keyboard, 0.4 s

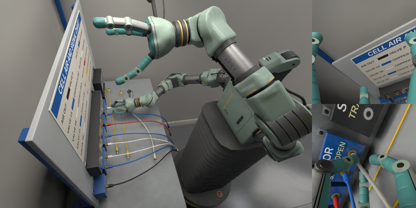R -209 816 690, -93 36 -1, 36 93 -3, 22, tips 0 -19 147, 16 9 146, -17 10 147. L -89 196 352, -96 17 -20, -20 0 98, 142, tips 0 82 147, 71 -41 147, -71 -41 147. Base. Camera 1732, 6 74 67, 100 -8 0

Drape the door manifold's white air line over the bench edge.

R> d8 f9 w6 e8 l11 x1
